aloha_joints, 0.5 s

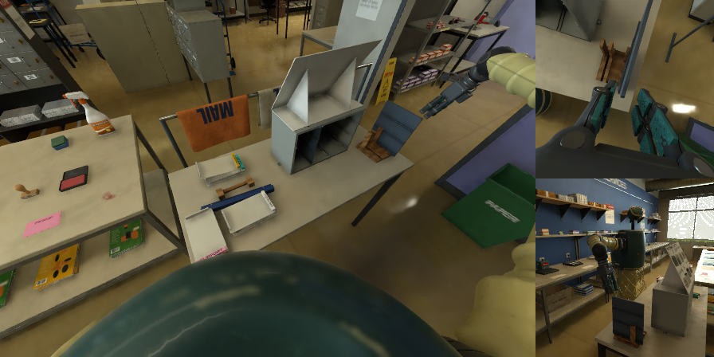R joints 105 45 61 42 -56 -73 -46, 979 -620 308, 24 19 -95, 60 -80 -1, 36. Torso joints 764. Base. Head 8 51. Camera 126 9 767, 62 9 -78, 14 -99 0
[1.825, 0.792, 1.065, 0.727, -0.981, -1.275, -0.807, 0.32, 0.764, 0.000, 0.000, 0.000, 0.136, 0.897]

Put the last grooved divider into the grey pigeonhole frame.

[1.820, 0.789, 1.061, 0.731, -0.982, -1.263, -0.803, 0.32, 0.764, 0.000, 0.000, 0.000, 0.138, 0.897]
